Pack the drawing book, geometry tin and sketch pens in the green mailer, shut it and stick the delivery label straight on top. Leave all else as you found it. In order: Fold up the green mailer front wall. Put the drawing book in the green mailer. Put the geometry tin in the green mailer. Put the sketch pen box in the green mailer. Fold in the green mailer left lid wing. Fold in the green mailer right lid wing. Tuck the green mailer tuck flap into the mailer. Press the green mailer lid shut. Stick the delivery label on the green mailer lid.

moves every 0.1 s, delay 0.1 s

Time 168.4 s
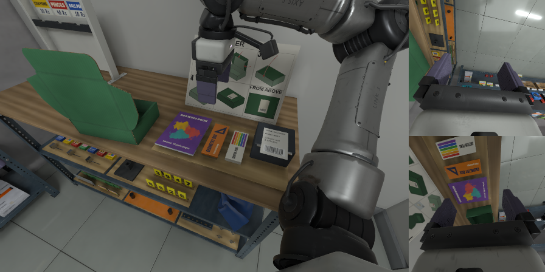C545 R505548335500600500465500406094e584521342 L422545268500600500464500407094e438515189 E431545

hold
R500499500 L500499500
R500495500e500495500 L500495500e500495500
R500490500e500489500 L500489500e500489500
R500485500e500484500 L500484500e500484500
R500481500e500481500 L500481500e500481500
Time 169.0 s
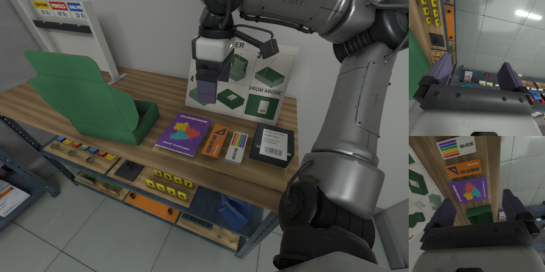C545 R505548335500600500465500406094e584520342 L422545268500600500465500407094e438514189 E431545

R500476500e499478499 L500477500e501479501
R500473500e499477499 L500474500e502478502
R500477500e499478499 L500476500e501479501
R500480500e500479500 L500479500e500479500
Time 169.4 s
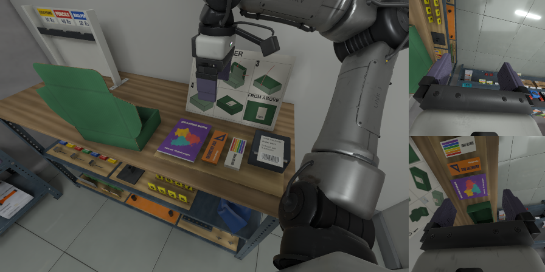C545 R505546335500600500465500406094e584519342 L422543268500600500465500406094e438513190 E431545

R500480500e500479500 L500481500e499480500
R500479500e500479500 L500480500e500479500
R500480500e500480501 L500480500e500479500
R500480500e500480501 L500479500e500479500
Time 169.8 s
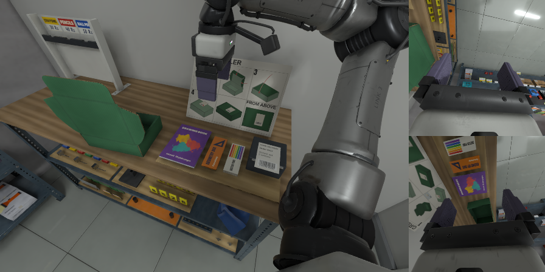C545 R505547335500600500465500406094e584519342 L422544268500600500465500406094e438513190 E431545

R500478500e500479500 L500478500e500479500
R500479500e500479500 L500479500e500479500
R500479500e500479500 L500479500e500479500
R500480500e500479500 L500480500e500479500
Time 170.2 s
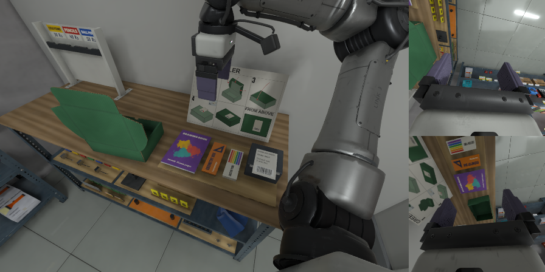C545 R505547335500600500465500406094e584519342 L422543268500600500465500407094e438513190 E431545

R500480500e500479500 L500480500e500479500
R500480500e500479500 L500480500e500480500
R500479500e500479500 L500479500e500480500
R500479500e500480500 L500479500e500480500
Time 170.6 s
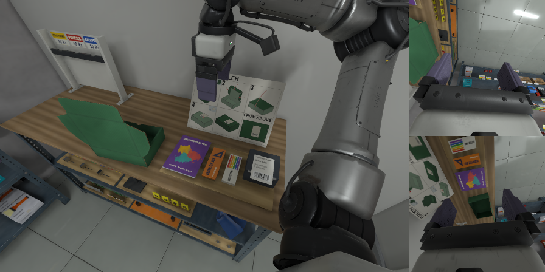C545 R505547335500600500465500406094e584519342 L422544268500600500465500407094e438513190 E431545

R500481500e500480500 L500481500e500480500
R500481500e500480500 L500481500e500480500
R500480500e500480500 L500480500e500480500
R500480500e500480501 L500480500e500480500
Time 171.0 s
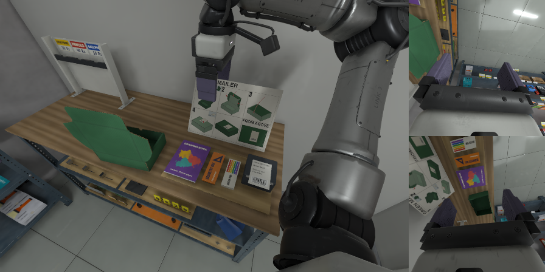C545 R505547335500600500465500406094e584519342 L422544268500600500465500406094e438513190 E431545

R500481500e500480501 L500481500e499480500
R500484500e501481502 L500484500e498480499
R500488500e501485502 L500488500e498483499
R500493500 L500493500e499490500
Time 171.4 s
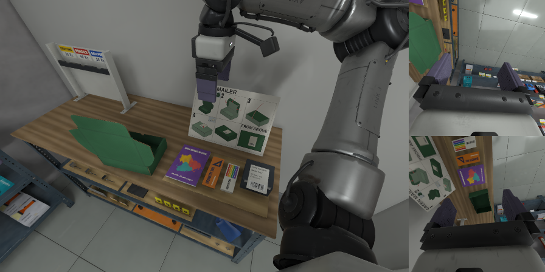C545 R505548335500600500465500406094e584521342 L423545268500600500464500407094e438514189 E431545

R500497500 L500497500
hold
hold
hold
hold
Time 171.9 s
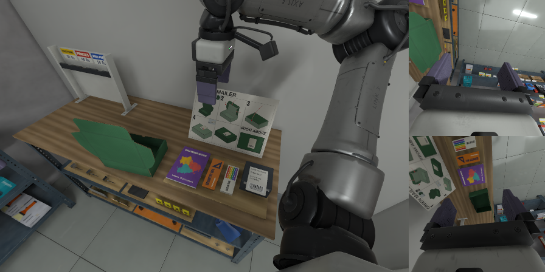C545 R505549335500600500465500406094e584522342 L423546268500600500465500407094e438515189 E431545

B500499498
B500495490
B500487478
B500479464
B501472452
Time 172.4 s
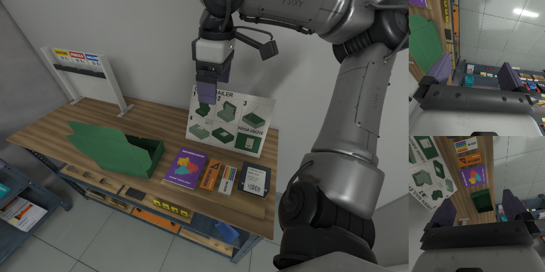C546 R505549335500600500465500406094e587521343 L422545268500600500465500406094e438515193 E431545

B503467442
B504462434
B506458428
B509456424
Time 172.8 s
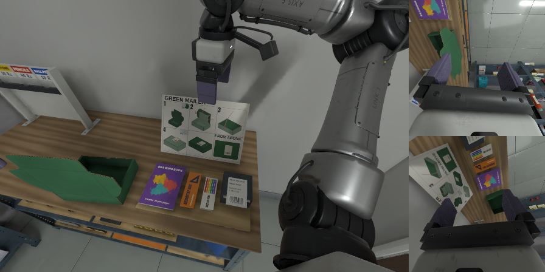C546 R505549335500600500465500406094e588522343 L422545268500600500465500406094e437515195 E431545

B511456423
B513458425
B515462429
B515467436
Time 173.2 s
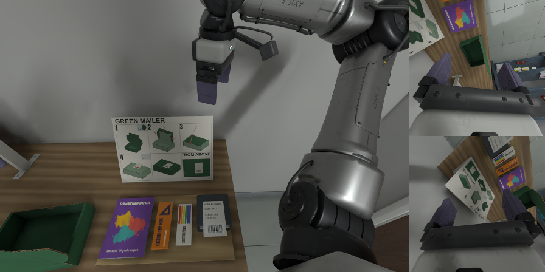C545 R505549335500600500465500406094e587522343 L423545268500600500465500407094e437515194 E431545

B515472445
B513478455
B509484467
B506491480
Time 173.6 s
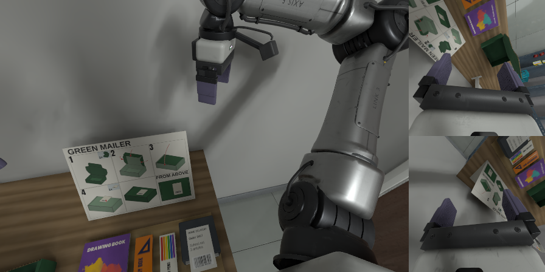C545 R505549335500600500465500406094e585522342 L422545268500600500465500406094e438515191 E431545

hold
hold
hold
hold
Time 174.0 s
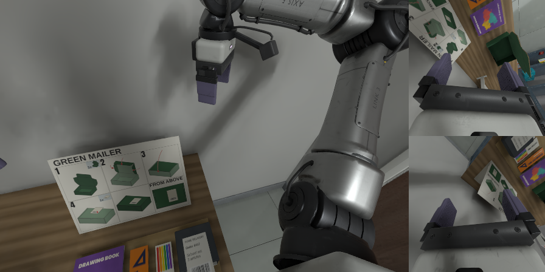C546 R505549335500600500465500406094e584521342 L422545268500600500465500406094e438515189 E431545

hold
hold
hold
hold
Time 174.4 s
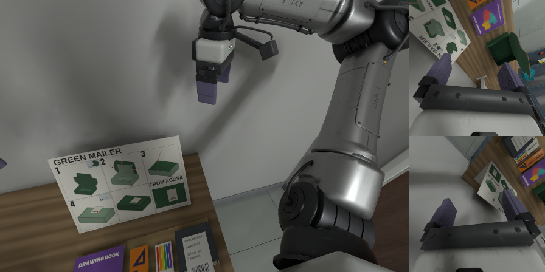C545 R505549335500600500465500406094e584521342 L423545268500600500465500407094e438515189 E431545

E509501
E530504
E560508
E592513
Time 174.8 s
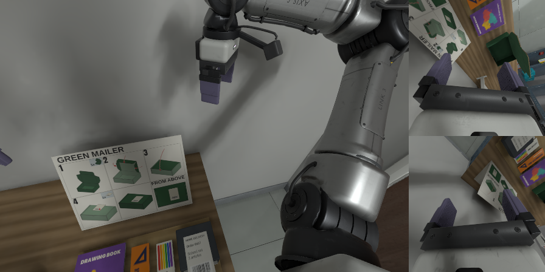C546 R512548334500600500459500409094e591521337 L425545273500600500459500409094e435515194 E435546

E620517
E641520
E655522
E658523
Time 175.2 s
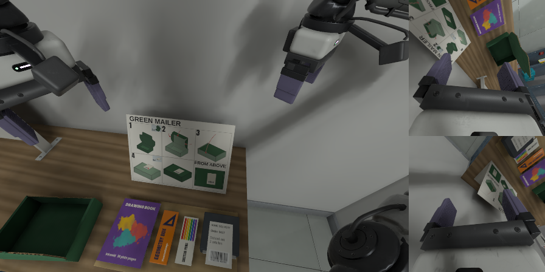C550 R562547316500600500420500441094e633520279 L457544305500600500419500441094e427513230 E464550

E653522
E637519
E614516
E584512
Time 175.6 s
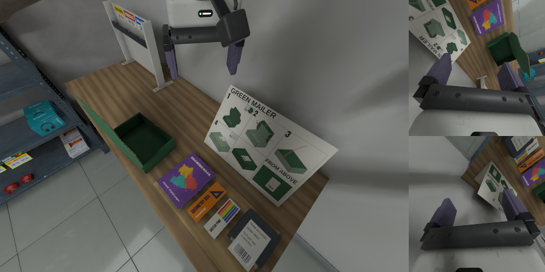C555 R602545262500600500400500501094e636518191 L510542316500600500400500501094e442511275 E501555

E550507
hold
hold
hold
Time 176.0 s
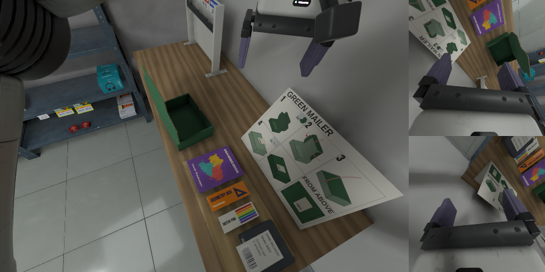C557 R606544239500600500403500523094e624517161 L530541312500600500403500523094e453511287 E514557

hold
hold
hold
L495519512503496500460
L490537525505492501460
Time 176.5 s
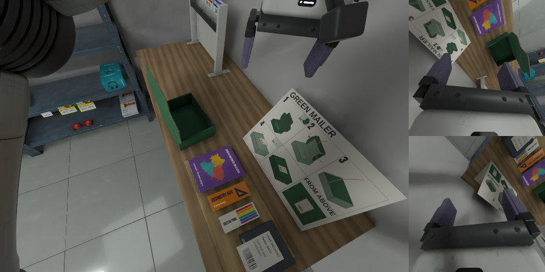C557 R606544238500600500403500524094e623517161 L529544314500600502402500522094e453511288 E514557

L486546530506490501460
L487545530507490501500e490513511
L487545530507490501460e492512510
L488544530507491501464e494514510
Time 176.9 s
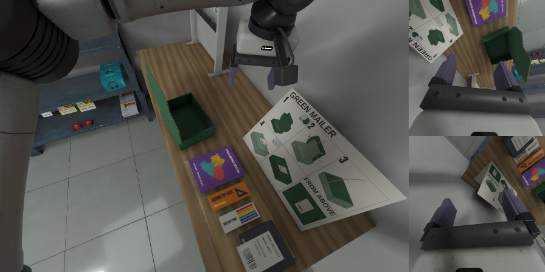C557 R606544238500600500403500524094e623517161 L524563327497599511400497507067e448518294 E514557

L487544530506490501500e495517511
L487544530506490501500e497518510
L487544530507490500500e498518510
L487544529507490500500e500519510
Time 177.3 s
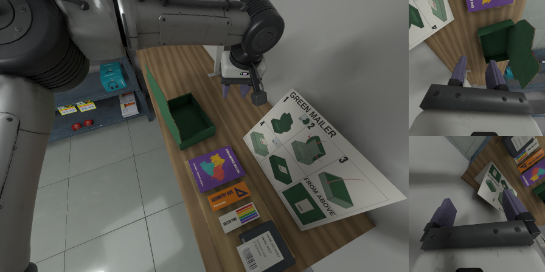C557 R606544238500600500403500524094e623517161 L518583340494598519400496491040e447525298 E514557

L487544529507490501500e502520510
L487544530507491501500e504521509
L488544529507491501500
L487544529507490501500
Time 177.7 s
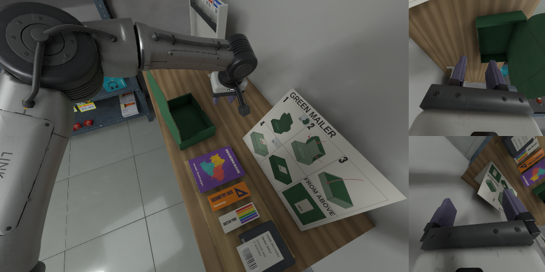C557 R606544238500600500403500524094e623517161 L512602352489596527403496477040e448535302 E514557

L487544529507490501500e504535511
L487544530507490501500
L487544530506490501500e505540508
L487544530507491501500e507542507
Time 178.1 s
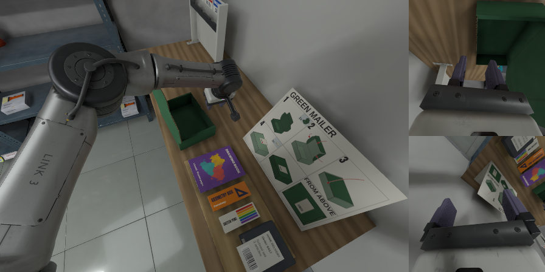C557 R606544238500600500403500524094e623517161 L507621365483592534408497462040e451550306 E514557

L487545529507490500500
L488541527507491500500
L493525517504495501500
L498508506502498500500
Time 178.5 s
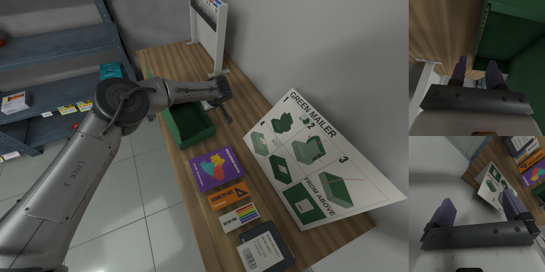C557 R606544238500600500403500524094e623517161 L502637376478589539413499451040e455566307 E514557

L500499501
L500499500500500500500
L500500500
hold
